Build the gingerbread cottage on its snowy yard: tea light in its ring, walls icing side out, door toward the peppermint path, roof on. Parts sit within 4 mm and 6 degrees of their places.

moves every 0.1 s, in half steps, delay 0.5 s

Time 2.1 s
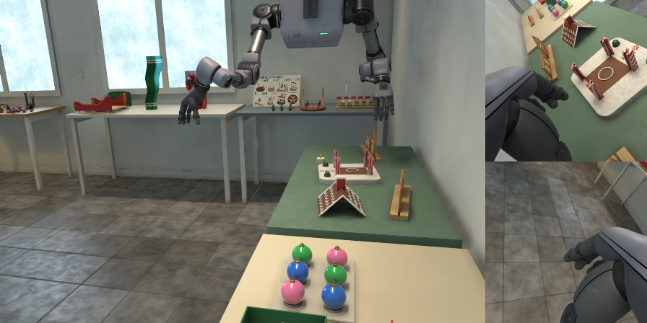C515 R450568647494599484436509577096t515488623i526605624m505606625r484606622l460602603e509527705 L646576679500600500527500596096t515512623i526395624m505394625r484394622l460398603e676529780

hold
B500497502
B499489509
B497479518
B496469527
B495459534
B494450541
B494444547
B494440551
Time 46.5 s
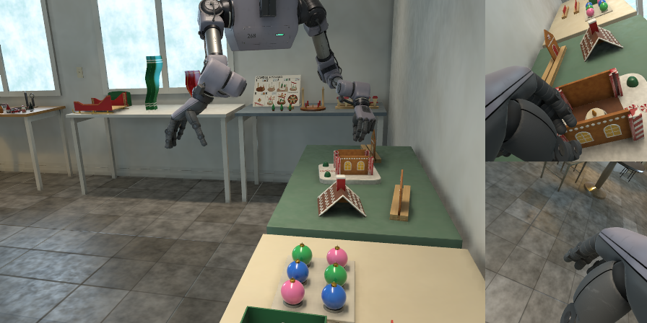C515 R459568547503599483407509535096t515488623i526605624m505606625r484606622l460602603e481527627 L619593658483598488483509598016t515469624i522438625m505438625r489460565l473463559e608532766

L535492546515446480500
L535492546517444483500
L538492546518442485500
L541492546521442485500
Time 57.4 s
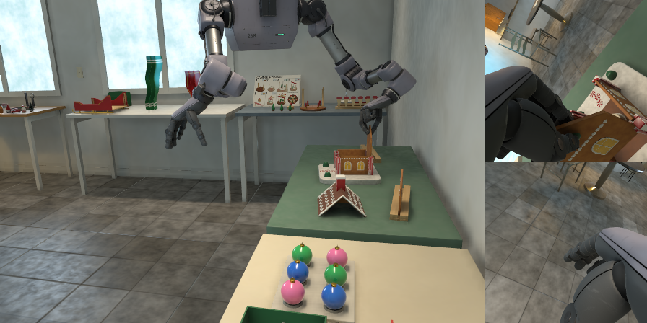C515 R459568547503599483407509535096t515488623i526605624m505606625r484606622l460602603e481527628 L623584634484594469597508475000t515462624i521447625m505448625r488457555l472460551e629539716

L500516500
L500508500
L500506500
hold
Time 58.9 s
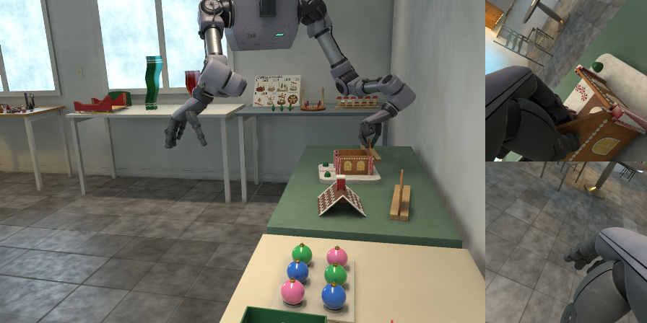C515 R459568547503599483407509535096t515488623i526605624m505606625r484606622l460602603e481527627 L623597633485595472597508475001t515463624i521446626m505447626r488457555l472460551e621543710

L504442486506480501500t500504500r500503507l500501504
L507460474508464501500t500500501r500502506l500501505
L508482462511450501500t500498500r500500505l500501504
L510494458510446502500l500501504
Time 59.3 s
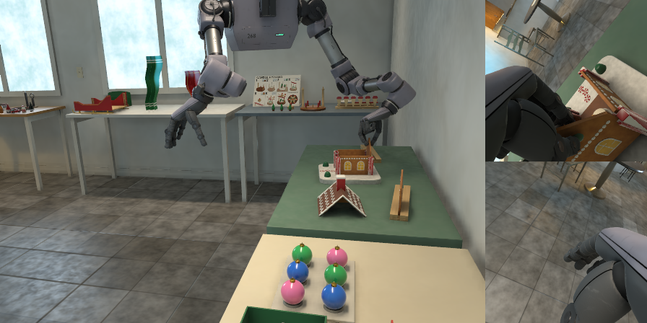C515 R459568547503599483407509535096t515488623i526605624m505606625r484606622l460602603e481527627 L623593633485595472597508475005t515465624i521444626m505446626r488457555l472460551e623542711

L511498460510444502500t500499500
L511500463511444504500r500500501
L508500462511444504500
L511498463509444505500
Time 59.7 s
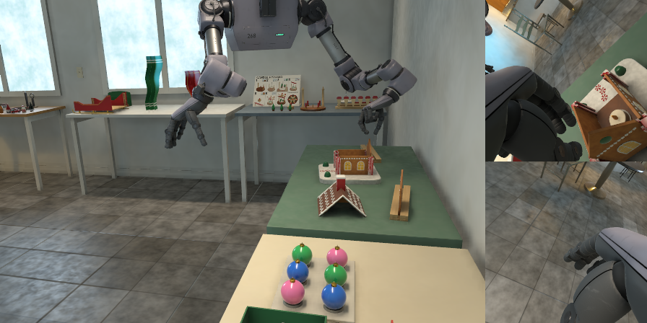C515 R459568547503599483407509535096t515488623i526605624m505606625r484606622l460602603e481527627 L624582630490596474599508492018t515470624i522437625m505437625r489460562l473461556e627540713

L511498463508444506500
L511500463509444508500
L512500461508444509500
L514498460506444508500
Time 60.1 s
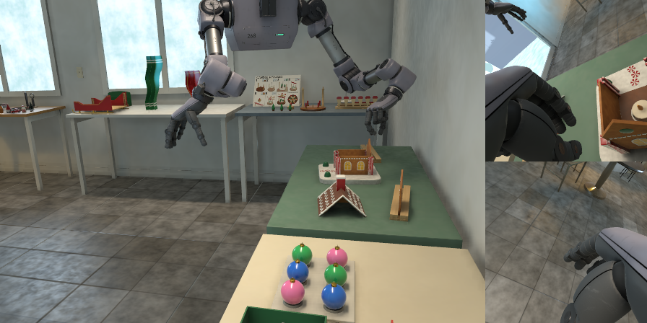C515 R459568547503599483407509535096t515488623i526605624m505606625r484606622l460602603e481527628 L626581622498598480594509534017t515469624i522437625m505437625r489460566l473462559e626541712

L514498460505446509500
L509502464504456507500
L506506476502470506500
L503506487501484502500
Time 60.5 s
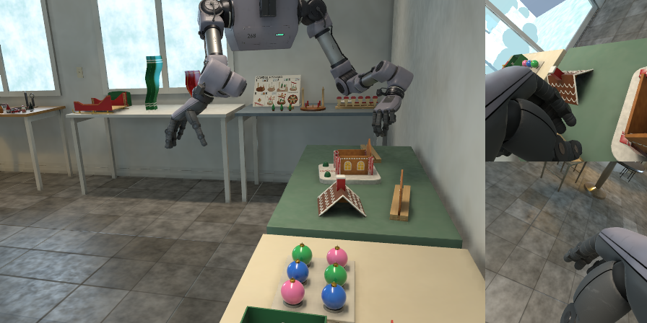C515 R459568547503599483407509535096t515488623i526605624m505606625r484606622l460602603e481527628 L629581612499599488567510574017t515469624i522437625m505437625r489460566l473462559e620544709

hold
hold
hold
B502497500
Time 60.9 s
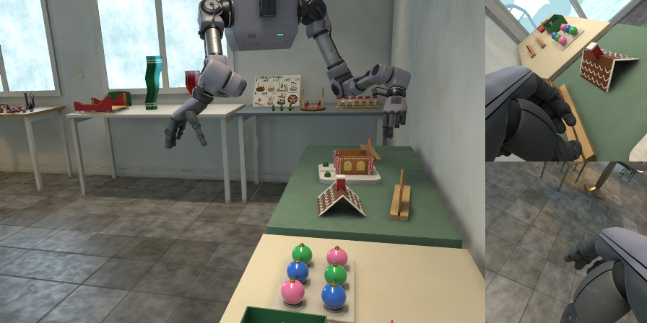C515 R459568547503599483407509535096t515488623i526605624m505606625r484606622l460602603e481527628 L631581605496600491537510592017t515469624i522437625m505437625r489460566l473462559e615545705

L500500500 B509489500
B520478500
B529467500
B535460500
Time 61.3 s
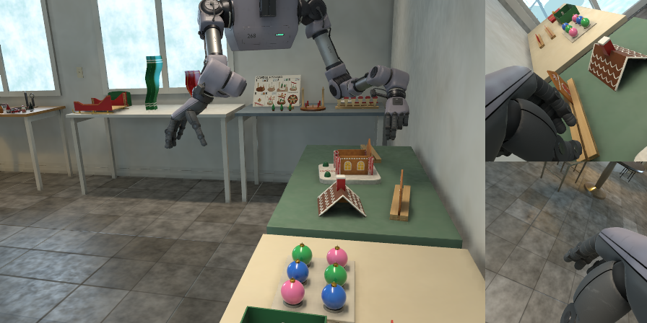C515 R459568547503599483407509535096t515488623i526605624m505606625r484606622l460602603e481527628 L632582603496600491531509595017t515469624i522437625m505437625r489460566l473462559e613546704

B537458500
B535461500
B531466501
B523474501
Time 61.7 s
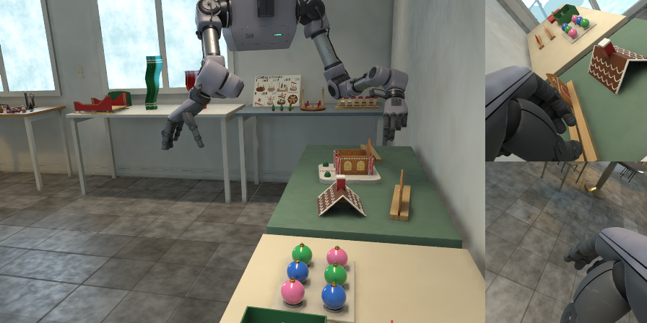C515 R456568543503599484407509535096t515488623i526605624m505606625r484606622l460602603e478528622 L629582599496600491531509595017t515469624i522437625m505437625r489460566l473462559e609546699

B512486500
hold
hold
hold
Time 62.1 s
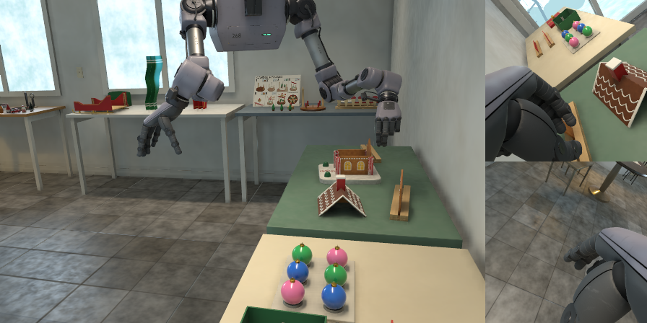C515 R442568522503599483407509535096t515488623i526605624m505606625r484606622l460602603e465527603 L615582579496600491531510595017t515469624i522437625m505437625r489460566l473462559e596546679

hold
hold
hold
L504498489500488503500
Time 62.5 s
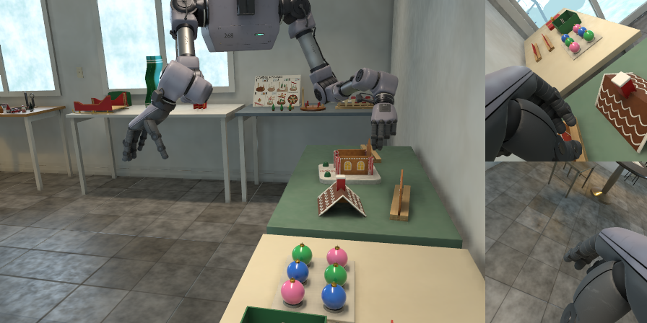C515 R437568514503599484407509535096t515488623i526605624m505606625r484606622l460602603e459527594 L609582570496600491531509595017t515469624i522437625m505437625r489460566l473462559e591546671

L508496478501474504500
L510496468502460509500
L512500461502448512500
L514504460499442511500
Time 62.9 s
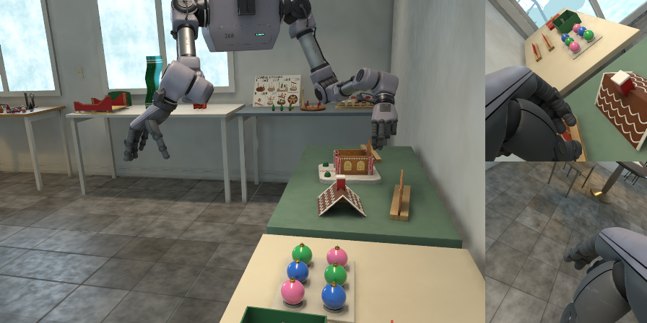C515 R437568514503599483407509535096t515488623i526605624m505606625r484606622l460602603e459527595 L610582571496600491531509595017t515469624i522437625m505437625r489460566l473462559e591546671

L514504460497442513500
L513504463496442511500
L513502463495442509500
L509504464493442511500
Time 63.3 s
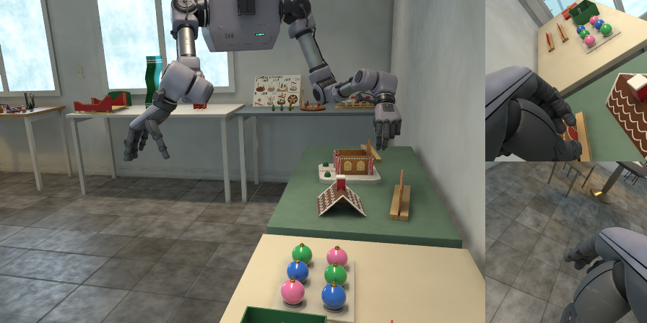C515 R437568514503599483407509535096t515488623i526605624m505606625r484606622l460602603e459527595 L611581566493599491508509599017t515469624i522437625m505437625r489460566l473462559e586547666

L512504464492442509500
L512504464494444508500
L510504465492446506500
L509506464491446505500
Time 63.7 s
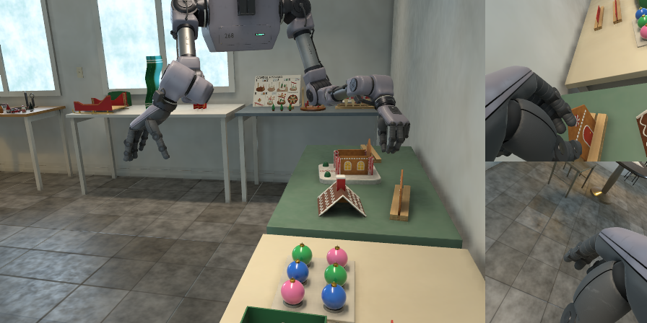C515 R437568514503599483407509535096t515488623i526605624m505606625r484606622l460602603e459527595 L614582558489598486469510595017t515469624i522437625m505437625r489460566l473462559e579547661

L509510467491452505500
L507514474493462504500
L506520482496474501500
L502522490497486500500
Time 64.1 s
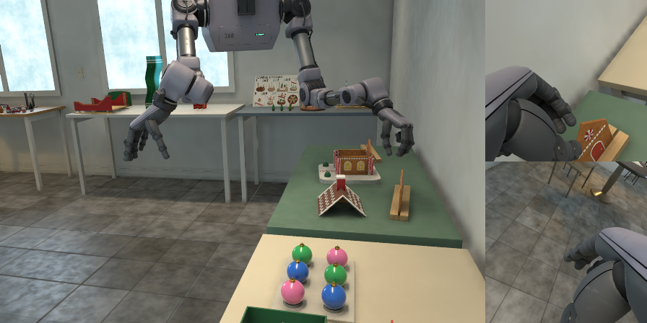C515 R437568514503599483407509535096t515488623i526605624m505606625r484606622l460602603e459527595 L617583548490596475427510568017t515469624i522437625m505437625r489460566l473462559e570545650

L500518497
L501510502500498500500
hold
hold
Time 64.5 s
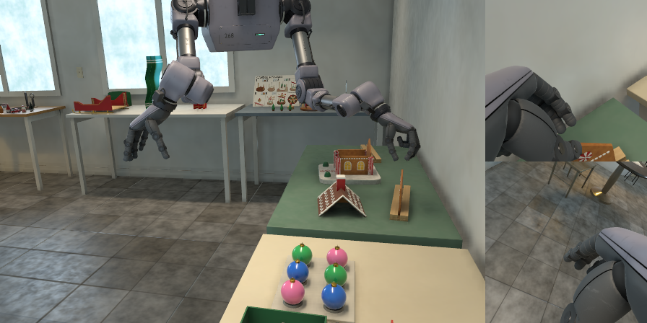C515 R437568514503599483407509535096t515488623i526605624m505606625r484606622l460602603e459527595 L619584542495594467410510543017t515469624i522437625m505437625r489460566l473462559e567543644

hold
hold
hold
L500518503498500501500
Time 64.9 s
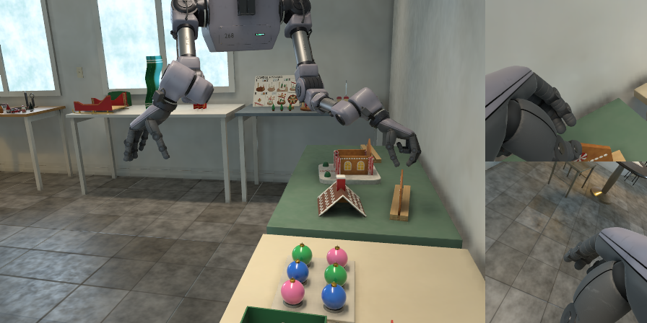C515 R437568514503599483407509535096t515488623i526605624m505606625r484606622l460602603e459527595 L619588541497594466407510536017t515469624i522437625m505437625r489460566l473462559e567542642

L500534503
L500542503
L502540499
L500534500
L500522500
L500512500
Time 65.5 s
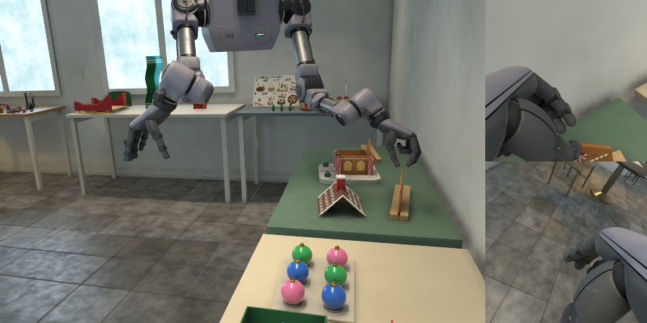C515 R437568514503599483407509535096t515488623i526605624m505606625r484606622l460602603e459527595 L619591541497594466407510536017t515469624i522437625m505437625r489460566l473462559e567542642

hold
L500502500
hold
hold
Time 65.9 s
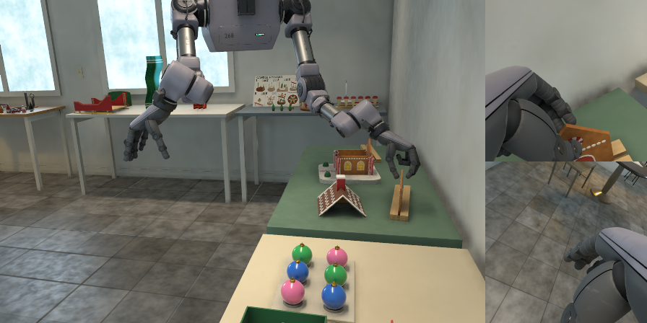C515 R437568514503599483407509535096t515488623i526605624m505606625r484606622l460602603e459527595 L619598541497594466407510536017t515469624i522437625m505437625r489460566l473462559e568541641

hold
Lt500496500i500502501m500503501
Lt500495500i500503501m500504501
Lt500495500i500504500m500505500
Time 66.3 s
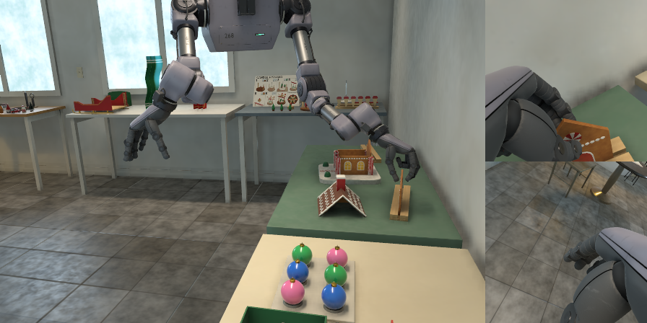C515 R437568514503599483407509535096t515488623i526605624m505606625r484606622l460602603e459527595 L619600541497594466407510536017t515469624i522437625m505437625r489460566l473462559e568541641

Lt500495500i499507500m500506500
Lt500495500i499506500m500506500
Lt500495500i499506500m500505500
Lt500498499i500502499m500502499
Lt502488495i500506497m500505496r500500499l500500499
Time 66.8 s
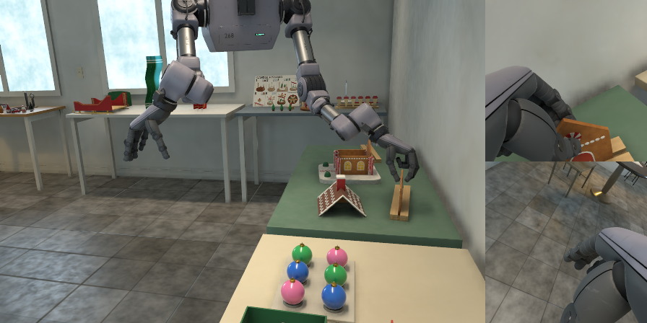C515 R437568514503599483407509535096t515488623i526605624m505606625r484606622l460602603e459527595 L619600541497594466407510536010t515465624i522439626m505440626r489460566l473462559e569541641

Lt503478490i499511495m500510494r500500497l500500497
Lt504472487i499514494m500513493
L500494500r500500497
L499488498t504474488r500500497l500500498
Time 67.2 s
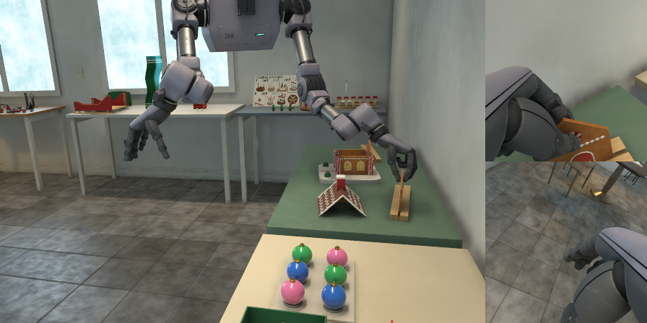C515 R437568514503599483407509535096t515488623i526605624m505606625r484606622l460602603e459527595 L620600541497594465407510536002t515462625i521445626m505445626r489460566l473462559e569541641

L500476500l500500498
L500458503r500500497l500500498
L502446524502498499500r500499497l500499498
L504444559502494499500
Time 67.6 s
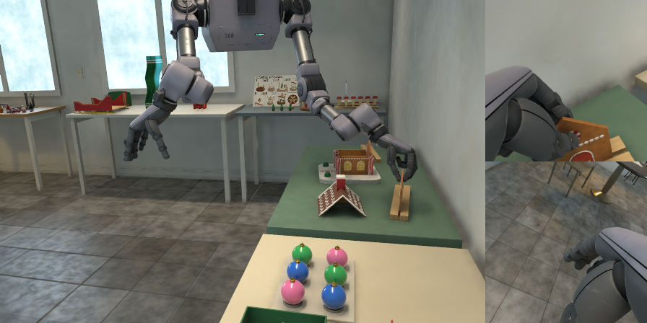C515 R437568514503599483407509535096t515488623i526605624m505606625r484606622l460602603e459527595 L619600541497594466407510536000t515460624i521445625m505446625r489460563l473462557e568541641

L508448585503492500500r500499498l500499498
L508452595504492499500
L508452595503492497500r500499498l500499498
L508452597504490499500
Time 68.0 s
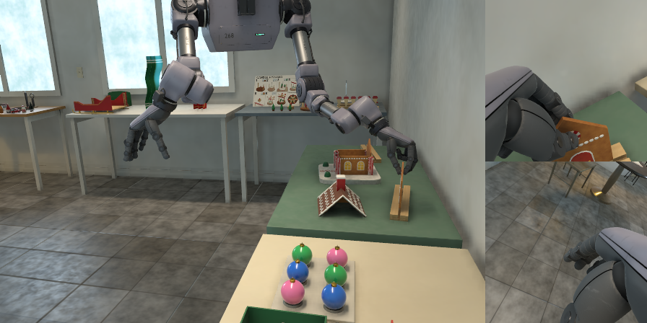C515 R437568514503599483407509535096t515488623i526605624m505606625r484606622l460602603e459527595 L619593542497594465407510536000t515460624i521445625m505446625r489460560l473462555e568542642

L507458587503492500500
L507472565502494499500
L505488537
L503496516
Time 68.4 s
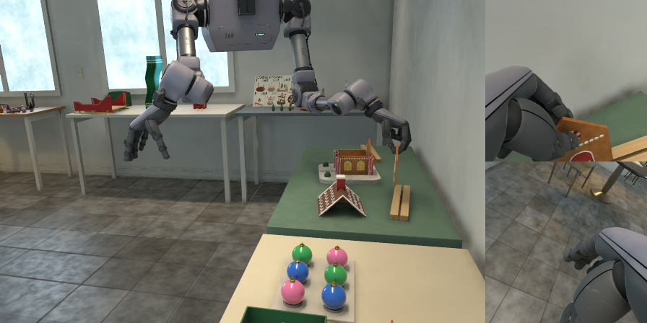C515 R437568514503599484407509535096t515488623i526605624m505606625r484606622l460602603e459527595 L621580563500594467405511530000t515460624i521445625m505446625r488459557l472461552e565550661

hold
hold
hold
B497498500
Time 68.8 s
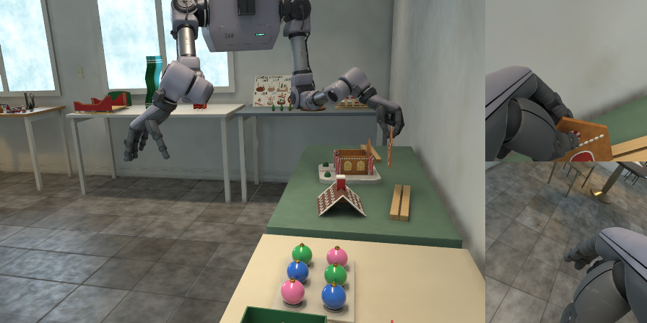C515 R437568514503599484407509535096t515488623i526605624m505606625r484606622l460602603e459527595 L622574577502595468404511526000t515460624i521445625m505446625r488458556l472460551e565552671

B488490500
B477480500
B468471500
B462465500
B458463501
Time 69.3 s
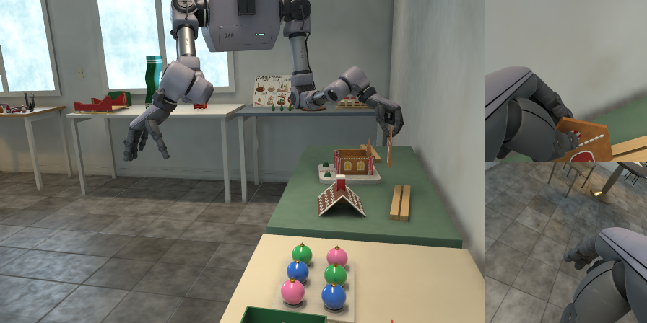C515 R437568514503599483407509535096t515488623i526605624m505606625r484606622l460602603e459527595 L622573578502595469404511526000t515460624i521445625m505446625r488458556l472460551e565552673

B461465501
B466469501
B475478500
B486488500
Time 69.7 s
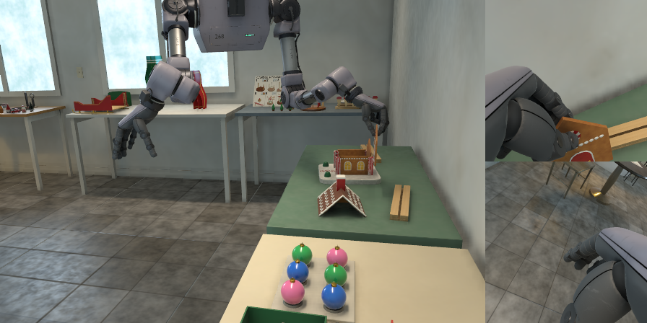C515 R425568522503599483407509535096t515488623i526605624m505606625r484606622l460602603e450527601 L611573586502595469404511526000t515460624i521445625m505446625r488458556l472460551e556552679

hold
hold
hold
hold
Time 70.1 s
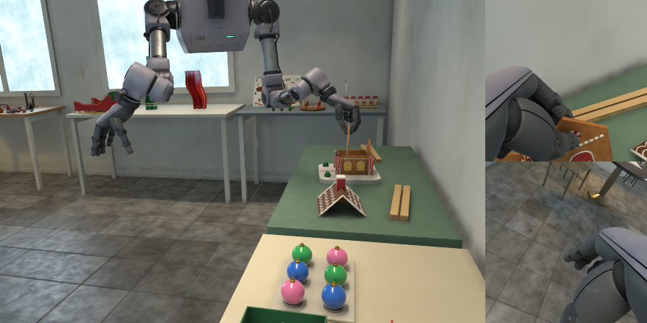C515 R405568535503599483406508534096t515488623i526605624m505606625r484606622l460602603e428527616 L590574600502595469404511526000t515460624i521445625m505446625r488458556l472460551e534552694

hold
hold
L501486517500498500500
L502476540
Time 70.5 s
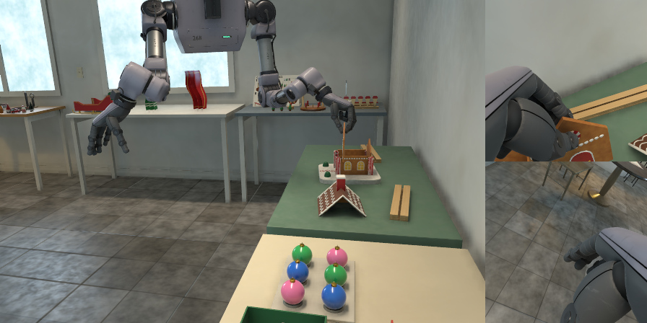C515 R405568536503599483406509534096t515488623i526605624m505606625r484606622l460602603e427527616 L590574600502595469404511526000t515460624i521445625m505446625r488458556l472460551e533552694

L506482576502494499500
L510492606503490497500
L510500619504488499500
L509502617503490500500
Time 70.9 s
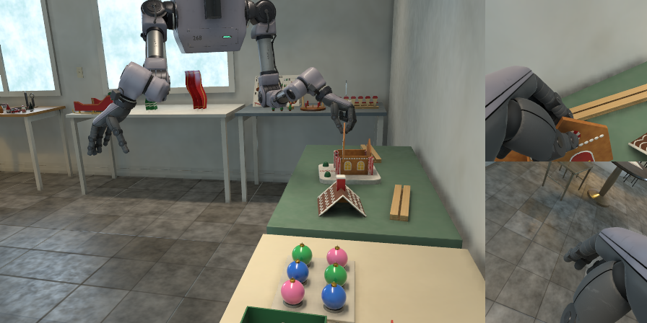C515 R405568536503599483406509534096t515488623i526605624m505606625r484606622l460602603e427527616 L590573600502595469404511526000t515460624i521445625m505446625r488458556l472460551e533552694

L506512589502492499500
L504522559502494499500
L500524528
L501520507
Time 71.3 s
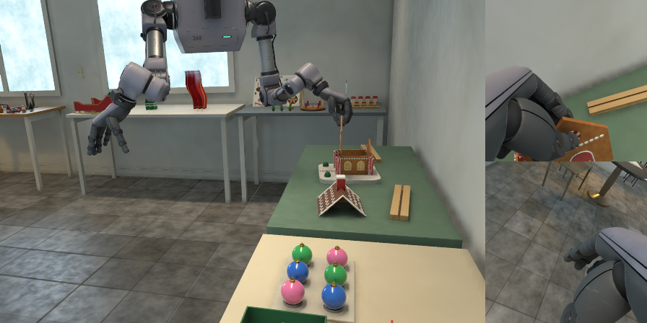C515 R405568536503599484406509534096t515488623i526605624m505606625r484606622l460602603e427527616 L592570619505595470403512520000t515460624i521445625m505446625r488458556l472460551e535552708

L500514500
hold
hold
hold
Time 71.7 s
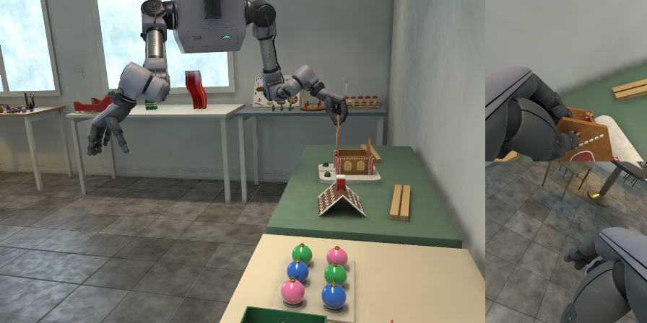C515 R405568536503599484406509534096t515488623i526605624m505606625r484606622l460602603e427527616 L593573636507595471402512515000t515460624i521445625m505446625r488458556l472460551e540548730

L500502497
L502504499
L502504499
L500506500
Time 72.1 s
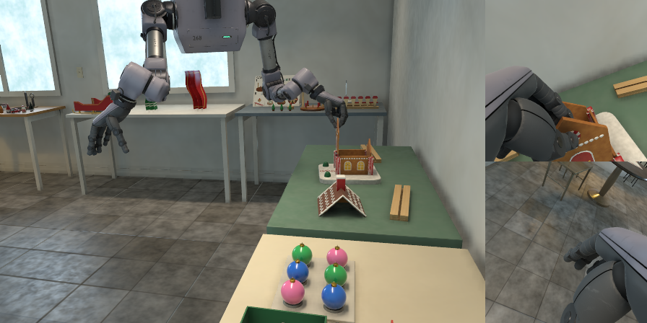C515 R405568536503599483406509534096t515488623i526605624m505606625r484606622l460602603e427527616 L593576637507596471402512515000t515460624i521445625m505446625r488458556l472460551e539548731

L499508498
L500508500
L500508500
L500508500
L499508498
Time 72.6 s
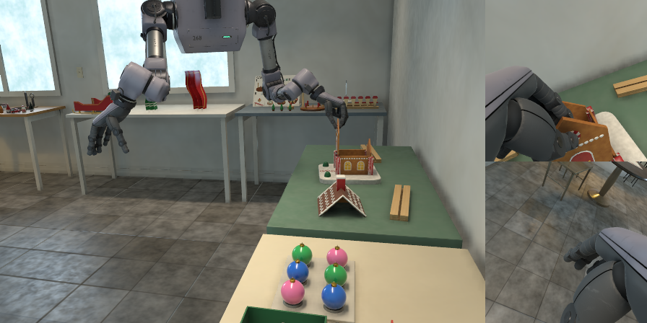C515 R405568536503599483406509534096t515488623i526605624m505606625r484606622l460602603e427527616 L593576637507596472402512515000t515460624i521445625m505446625r488458556l472460551e539548731

L500508497
L500506497
L502506499
L500510503
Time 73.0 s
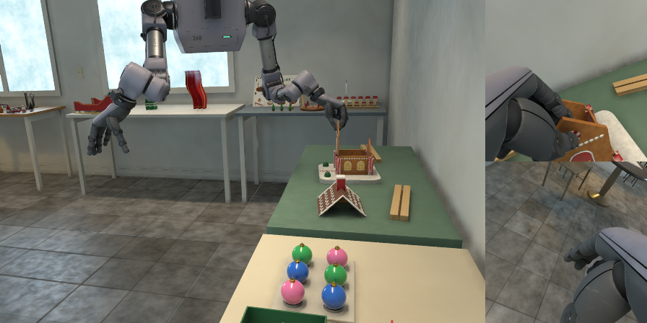C515 R405568536503599483406509534096t515488623i526605624m505606625r484606622l460602603e427527616 L593578636507596471402512515000t515460624i521445625m505446625r488458556l472460551e539548731

L499512506496500501500
L499510506
hold
hold
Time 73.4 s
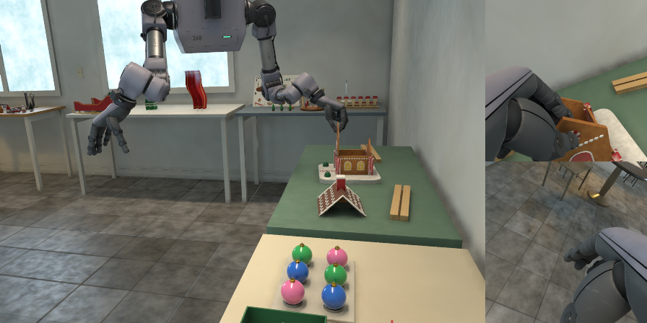C515 R405568536503599483406509534096t515488623i526605624m505606625r484606622l460602603e427527616 L593580636507596471402512515000t515460624i521445625m505446625r488458556l472460551e538548731

hold
L502510506493502501500
L503524510488502502500
L502536509493500501500
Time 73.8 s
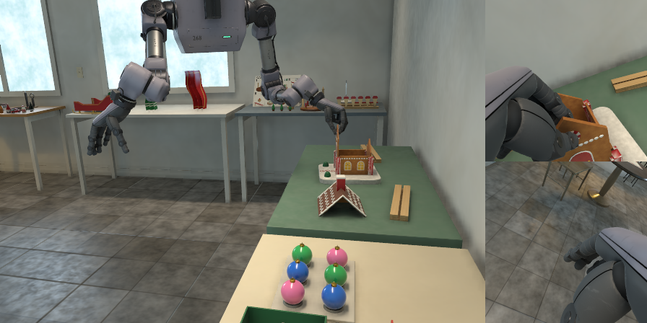C515 R405568536503599483406509534096t515488623i526605624m505606625r484606622l460602603e427527616 L593582637507595470402512515000t515460624i521445625m505446625r488458556l472460551e538548732

L500542503497500500500
L499542498
L500536500
L500526500
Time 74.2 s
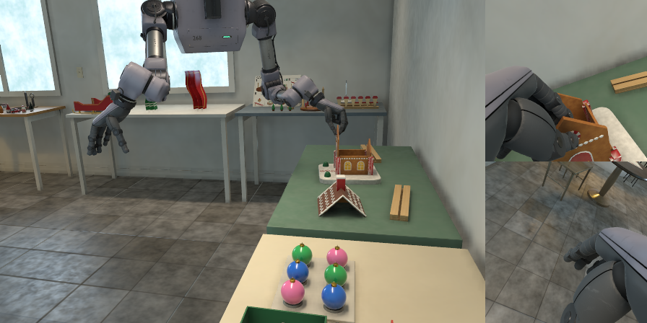C515 R405568536503599483406509534096t515488623i526605624m505606625r484606622l460602603e427527616 L593584637506594466402512515000t515460624i521445625m505446625r488458556l472460551e539546736

L500518500
L500510500
L500506500
hold
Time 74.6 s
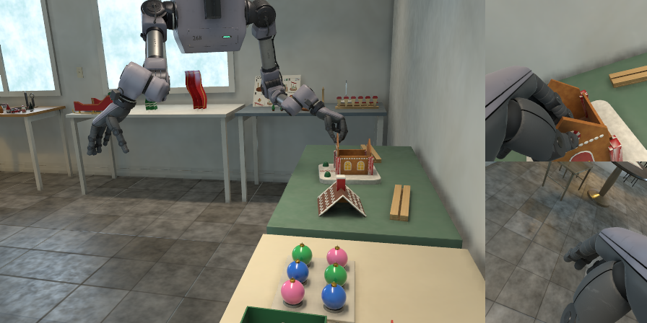C515 R405568536503599483406509534096t515488623i526605624m505606625r484606622l460602603e427527616 L593592638506593464402512515000t515460624i521445625m505446625r488458556l472460551e538546736

hold
hold
L500502500t502486495i499507497m500506497
L500504500t499500500i500501500m500501500
